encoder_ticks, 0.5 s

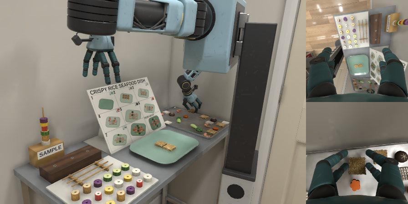R joints 15 76 -70 84 42 -61 -124, 237 -597 53, -20 -52 -83, -94 35 0, 39, tips 19 -28 131, 19 28 131, -19 30 131, -19 -29 131. L joints 92 74 -84 136 -84 95 41, 341 239 391, 0 0 -100, 93 -36 0, 112, tips 19 66 131, 19 -66 131, -19 -66 131, -19 66 131. Torso joints 906. Base. Camera -134 899 560, 38 -87 -30, -91 -41 4
2217,2908,1257,3009,2525,1351,637,39,19,-28,131,19,28,131,-19,30,131,-19,-29,131,3097,2895,1090,3594,1092,3131,2509,112,19,66,131,19,-66,131,-19,-66,131,-19,66,131,906,0,0,2048

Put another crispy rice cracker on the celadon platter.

2254,2812,1333,3026,2706,1113,926,40,19,-28,131,19,28,131,-19,24,130,-19,-24,130,3097,2894,1090,3594,1092,3131,2509,112,19,66,131,19,-66,131,-19,-66,131,-19,66,131,906,0,0,2048
